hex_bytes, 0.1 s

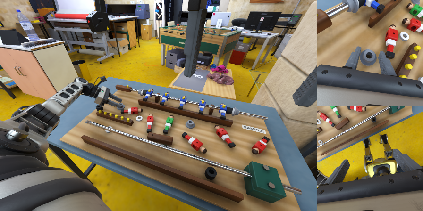R 96 65 134, 0 100 0, 84 0 -54, 110. L -226 433 557, 77 63 12, 16 -1 -99, 45. Base. Head 33 39. Camera 482, 0 63 78, 100 0 0

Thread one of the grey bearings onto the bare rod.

8008008008008008000007E77FE813800800800975800800800800800
